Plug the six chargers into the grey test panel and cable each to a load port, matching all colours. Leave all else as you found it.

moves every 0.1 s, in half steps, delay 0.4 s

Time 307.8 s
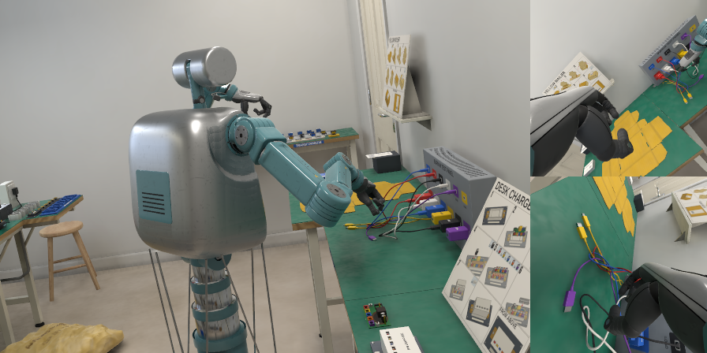C511 R569642716544587477546500589013t517528606i517567608m506544574e524608635 L486567816526597499403526503013t517472607i517433608m506456574e408581841

R494530501500540500500
R502528501498536499500
R505526503498534499500
R506524502500530500500
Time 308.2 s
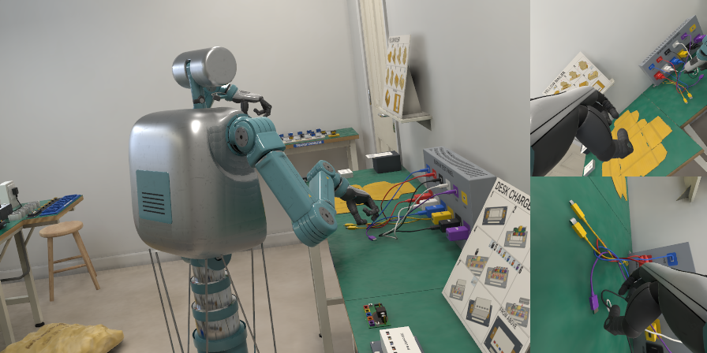C511 R561648715531587461579500562013t517528606i517567608m506544574e515623649 L486567816526597499403526503013t517472607i517433608m506456574e408581841

R504520501500524500500
R503512500500514500500
hold
hold
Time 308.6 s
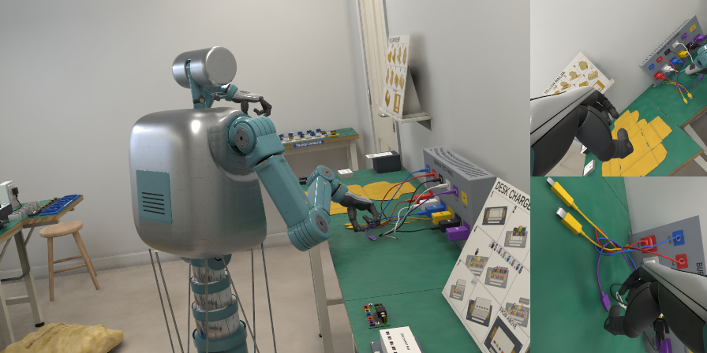C511 R560654715519587454592500538013t517528606i517567608m506544574e511629659 L486567816526597499403526503013t517472607i517433608m506456574e408581841

hold
hold
R500510500
R500520500
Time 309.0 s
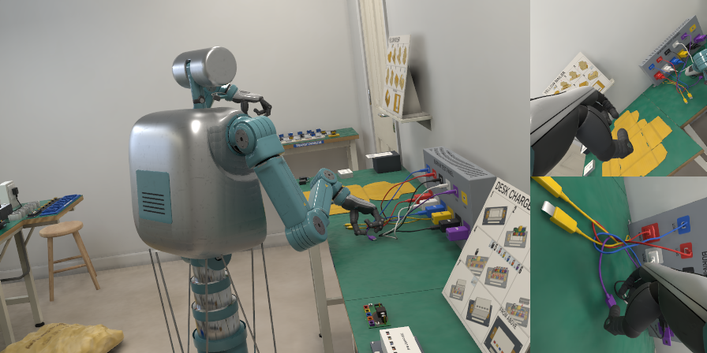C511 R561657715513587452596500527013t517528606i517567608m506544574e510631664 L486567816526597499403526503013t517472607i517433608m506456574e408581841

R500524500497500500500
R502522501
R502512501
R500506500
hold
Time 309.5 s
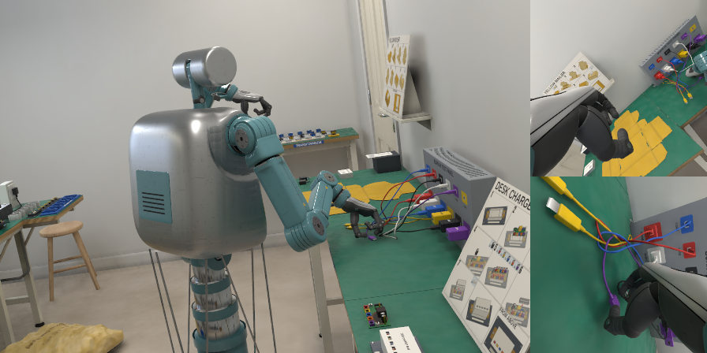C511 R561659715513587452596500527013t517528606i517567608m506544574e509631663 L486568816526597499403526503013t517472607i517433608m506456574e408581841

hold
Rt501504500i501496501
R500508500
hold
R496506499t500502500i500495500
R496506499t500502500
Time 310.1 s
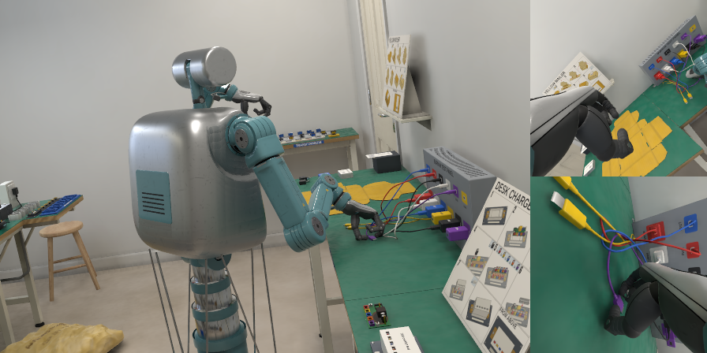C511 R561661715514586452596500527012t517528606i517566607m506544574e509631663 L486567816526597499403526503013t517472607i517433608m506456574e408581841

Ri500495500
Rt500502500i500496500
Rt500501499i500497499
Rt501507497i501492497m500500497
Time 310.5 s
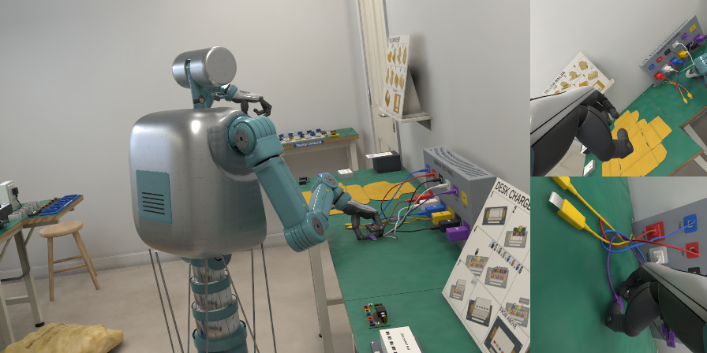C511 R561661715514586452596499527006t517532606i518562607m506544574e509631663 L486568816526597499403526503013t517472607i517433608m506456574e408581841

R497504498t502512494i503488494
R497490498t502513494i503487494m500500497
R498474499t502513493m500500497
R500466500t501512494i500488494m500500497
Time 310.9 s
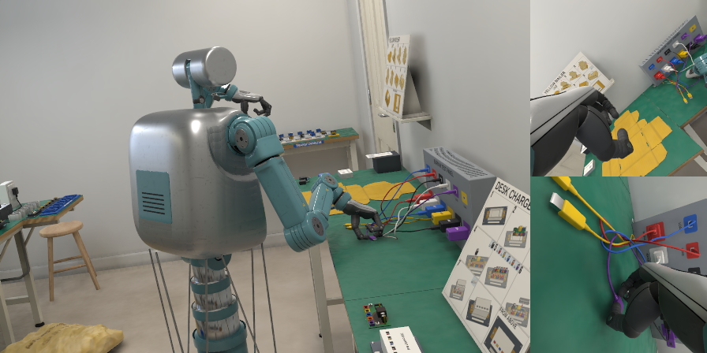C511 R561661715514586452596500527005t517533606i518561607m506544574e509631664 L486568816526597499403526503013t517472607i517433608m506456574e408581841

R500468500t501508496i498493496m500500497e515494503
R500480500t501505498i498494497m500500497
Rm500500497
Rm500500497
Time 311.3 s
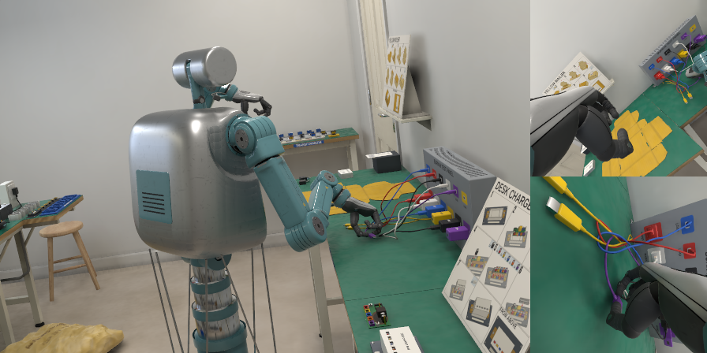C511 R561657715513586452596500527003t518533606i522559608m506544570e509631664 L486567816526597499403526503013t517472607i517433608m506456574e408581841

R500500500t500506497m500500497
hold
hold
Rm500501499
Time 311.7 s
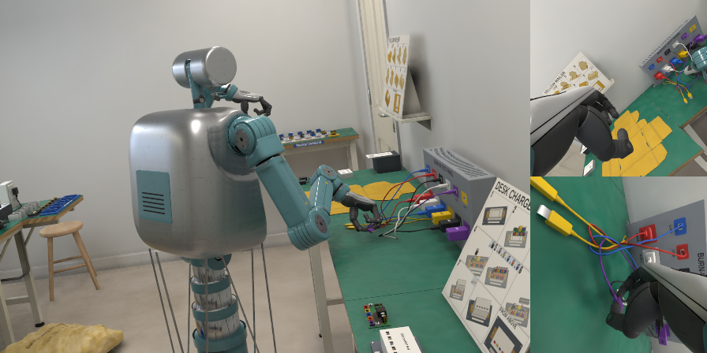C511 R561654715513586451596500527004t518533606i518560608m507544566e511630664 L486567816526597499403526503013t517472607i517433608m506456574e408581841

hold
hold
R500494486t500508496i501492496
R501486464500496500500t500509496
R503484436500486500500
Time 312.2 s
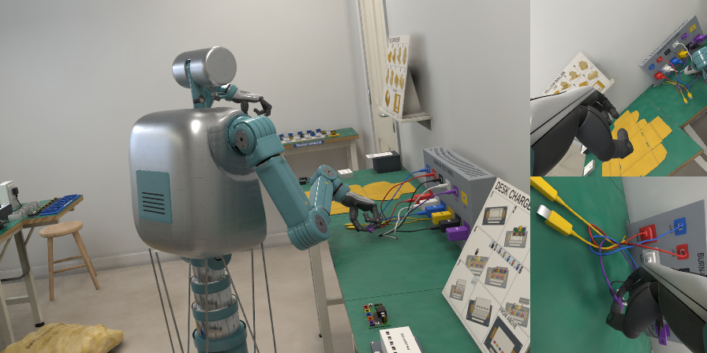C511 R561654715513586451596500527004t518533606i518560608m507544563e511630664 L486567816526597499403526503013t517472607i517433608m506456574e408581841

R507484417502472501500i502491495
R511484405502462501500t501509495
R515484403500454500500t501511494i502489494
R518484405500452500500t501513493i502487493e447400363
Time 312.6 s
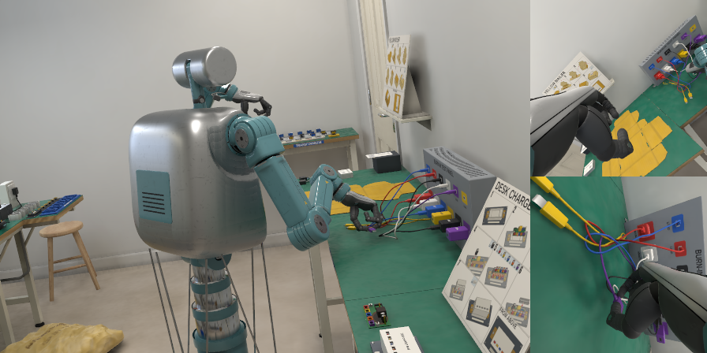C511 R561652710515586452596500529004t517533606i518560608m506545563e511629661 L486568816526597499403526503013t517472607i517433608m506456574e408581841

R521484405502452501500t501515492i503485491e420410392
R526484401500454500500t502517491i504484490e422402409
R532482403500454500500t502519489i504482488e444388424
R536482403500454500500e459394444
